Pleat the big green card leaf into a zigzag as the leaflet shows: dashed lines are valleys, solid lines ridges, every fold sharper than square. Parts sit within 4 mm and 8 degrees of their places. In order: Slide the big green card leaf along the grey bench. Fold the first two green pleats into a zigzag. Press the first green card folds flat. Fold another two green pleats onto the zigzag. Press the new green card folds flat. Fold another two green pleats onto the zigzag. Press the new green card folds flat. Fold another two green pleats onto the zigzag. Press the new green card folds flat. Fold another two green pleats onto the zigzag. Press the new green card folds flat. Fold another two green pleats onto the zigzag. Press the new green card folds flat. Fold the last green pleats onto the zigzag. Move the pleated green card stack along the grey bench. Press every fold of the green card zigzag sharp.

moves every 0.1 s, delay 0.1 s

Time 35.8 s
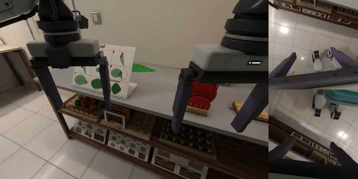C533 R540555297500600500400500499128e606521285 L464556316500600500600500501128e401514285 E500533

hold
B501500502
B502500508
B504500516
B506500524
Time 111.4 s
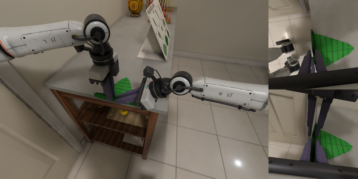C546 R481600333420557521525500597012e600550282 L475596333500600500525500597026e406532306 E510546

R500501499499500499494 L500498502
R500501500500500500494 L500498502
R500501500500500500494 L500501501
L500506500
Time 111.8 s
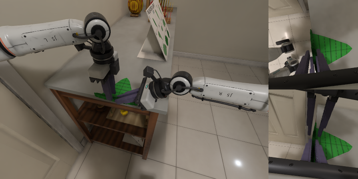C546 R481600332421557521525500597011e600550282 L475595334500600500525500597026e406532306 E510546

L500510500
L500511500500500500474
L500508500
hold
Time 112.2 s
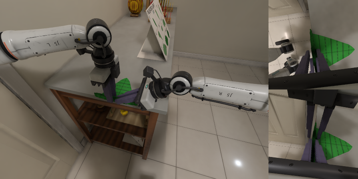C546 R481600332421557521526500597011e600550282 L475599334500600500525500597026e406534306 E510546

L500501500
hold
L500501500
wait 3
R500501500500500500540
R500501500500500500540
R500501500499500500540
R500501500499500500540
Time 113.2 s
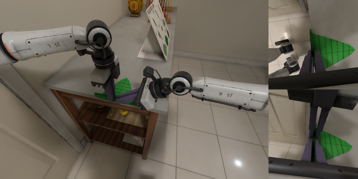C546 R481600332421557521526500597011e600550282 L475599334500600500525500597011e406534306 E510546

R500501500500500500540
R500501501500500499536
hold
R500501501500500500500
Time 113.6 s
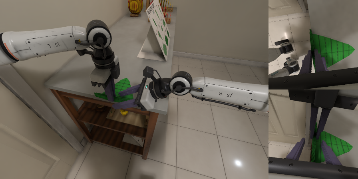C546 R481600332421558521525500597066e600550282 L475599334500600500525500597011e406534306 E510546

R500500499 L498501494
R499498496 L495501484
R499498496 L495501482
R499499498 L497500489
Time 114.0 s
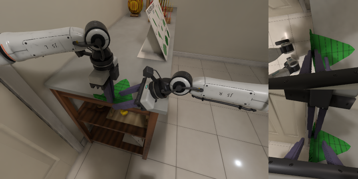C546 R481599331421557521525500597066e600549282 L474600330500600500525500597011e403534305 E510546

R500503500 L499501496
R500508500 L500504500
R500510500 L501508502
R501511499 L501511505
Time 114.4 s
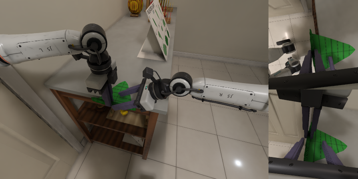C546 R481600332420557521525499597066e600550282 L474601328500600500525500597011e403535305 E510546

R501511499 L502509508
L502503509
L502495509
L503490509
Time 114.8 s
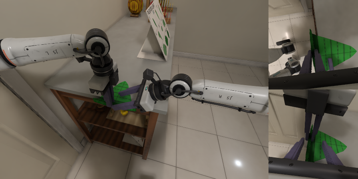C546 R481600332420556522526498597066e600551282 L474603330499600499526502597011e404536306 E510546

R502509499496500498478 L502488508
R502505500 L501488505
R501504500 L501491503
R500504500
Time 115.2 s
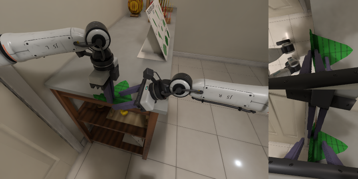C546 R481600332420557522526499597066e600550282 L475599332500600499526501597011e405534306 E510546

hold
L500499501
R499504496498499500488
hold
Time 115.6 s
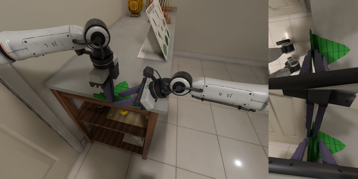C546 R482600333421557522526499597036e600550282 L475598332500600500526500597011e405534306 E510546

R499505496499499499497
hold
L500502500500500500510
L500501500500500500506
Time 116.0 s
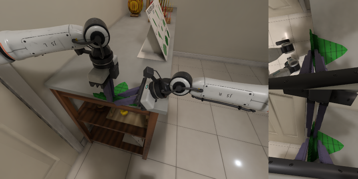C546 R481600333421557522525499597031e600550282 L475598332500600500526500597011e405534306 E510546

hold
hold
R499504496 L500499501
R499503496 L500496500
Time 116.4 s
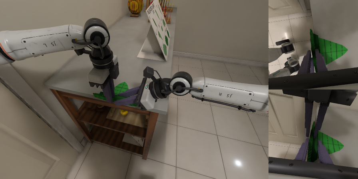C546 R481600333421557522526499597031e600550282 L475598332500600500526500597017e405534306 E510546

R499503496498500500490 L500494501
R499502497498500500490
R500502498499499499490 L500499501
R500502498499499499490 L500500502
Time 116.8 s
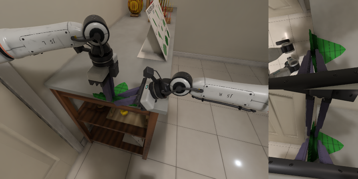C546 R481600333421557522526500597028e600550282 L475596332500600500526500597017e405533306 E510546

R500501499499500500490 L500499502500500500511
R499501499499500500491 L501499502
R499501499499500500493 L500498502
R500501499499500500493 L498498502
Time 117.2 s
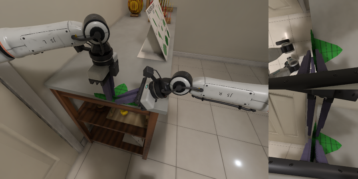C546 R481600332421557521525500597013e600550282 L475595333500600500526500597028e405533306 E510546

R500501499500500500494 L497500502
L497504502
L498508501
L499511500
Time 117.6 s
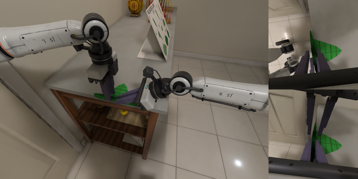C546 R481600332421557521525500597013e600550282 L474596334500600500526500597028e405533306 E510546

L499509500500500500472
L500505500
L500502500
L500501500
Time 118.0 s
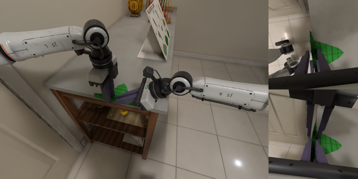C546 R481600332421557521525500597013e600550282 L474599334500600500526500597028e404535305 E510546

hold
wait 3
R500501500499500500540
R500501500499500500540
R500501500500500500540
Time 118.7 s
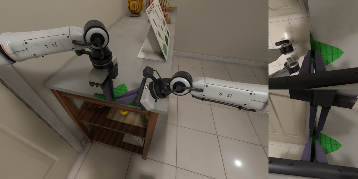C546 R481600332421557521525500597013e600550282 L474599334500600500526500597013e404535306 E510546

R500501500500500500540
R500501501499500500537
L500501499499500500500
R500501500
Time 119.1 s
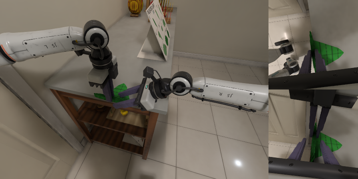C546 R481600332421557520525501597053e600550282 L474599334500600500525500597013e404535305 E510546

hold
R498500499 L499500494
R495499498 L496500484
R495498498 L495501483
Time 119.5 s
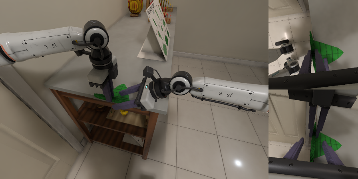C546 R481600332421557520525501597068e600550282 L474599333500600500525500597013e404535305 E510546

R497499499 L497501490
R499503500 L499501497
R500508500 L500504500
R500510499 L501508502
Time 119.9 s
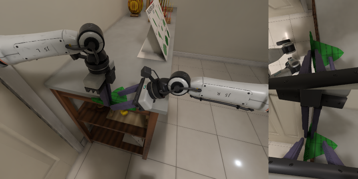C546 R480600332420557521525500597068e599550283 L472600328500600500525500597013e401535304 E510546

R501511499 L502511505e504501502
L502509507
L502502507
R501511498 L502495507
